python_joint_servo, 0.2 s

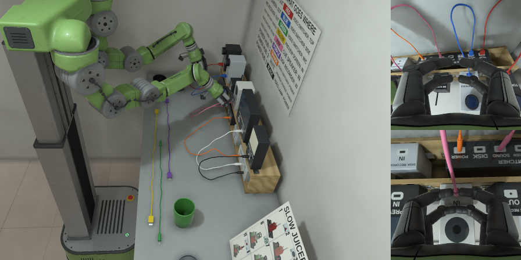R joints -43 28 35 28 -23 -66 -16, 681 178 161, 79 -1 -62, 1 100 0, 6, tips 18 -11 130, 18 12 130, -18 6 129, -18 -5 129. L joints 30 -16 76 51 53 -109 -91, 558 387 188, 46 -8 -88, 17 99 0, 10, tips 19 13 131, 18 -13 131, -18 -12 130, -18 12 130. Torso joints 806. Base. Camera 323 -1018 1070, 12 73 -68, 99 -8 9
right.servo_j([-0.753, 0.483, 0.614, 0.490, -0.408, -1.145, -0.274])
right.gripper.move(0.006)
right.move_thumb(0.018, -0.011, 0.130)
right.move_index(0.018, 0.012, 0.130)
right.move_middle(-0.018, 0.006, 0.129)
right.move_ring(-0.018, -0.005, 0.129)
left.servo_j([0.525, -0.272, 1.335, 0.895, 0.922, -1.907, -1.593])
left.gripper.move(0.010)
left.move_thumb(0.019, 0.013, 0.131)
left.move_index(0.018, -0.013, 0.131)
left.move_middle(-0.018, -0.012, 0.130)
left.move_ring(-0.018, 0.012, 0.130)
torso.move(0.806)
base.move(0.000, 0.000, 0.000)

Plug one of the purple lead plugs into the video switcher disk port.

right.servo_j([-0.765, 0.460, 0.576, 0.532, -0.546, -1.079, -0.209])
right.gripper.move(0.000)
right.move_thumb(0.019, 0.000, 0.123)
right.move_index(0.017, -0.006, 0.118)
right.move_middle(-0.018, -0.009, 0.119)
right.move_ring(-0.018, 0.010, 0.118)
left.servo_j([0.523, -0.269, 1.333, 0.892, 0.920, -1.906, -1.592])
